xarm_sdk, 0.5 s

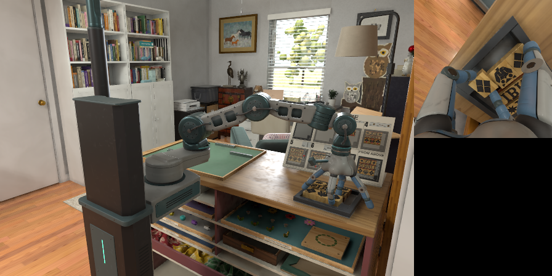R 350 -542 38, 0 1 -100, 100 -8 0, 46, tips 0 -32 158, 110 0 149, 0 33 158, -110 0 149. Base. Camera -655 -725 500, 78 57 -26, 59 -81 -1
arm.set_servo_cartesian([350.4, -542.3, 37.9, 180.0, -0.3, 85.2])
arm.set_gripper_position(244)
arm.move_thumb(0.0, -32.0, 157.8)
arm.move_index(109.8, 0.0, 149.2)
arm.move_middle(0.0, 33.0, 157.6)
arm.move_ring(-109.6, 0.0, 149.1)
base.move(0.0, 0.0, 0.0)

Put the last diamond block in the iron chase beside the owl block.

arm.set_servo_cartesian([350.5, -542.3, 32.6, 180.0, -0.3, 85.1])
arm.set_gripper_position(167)
arm.move_thumb(0.0, -31.0, 157.8)
arm.move_index(110.7, 0.0, 148.5)
arm.move_middle(0.0, 31.0, 157.6)
arm.move_ring(-110.3, 0.0, 148.8)
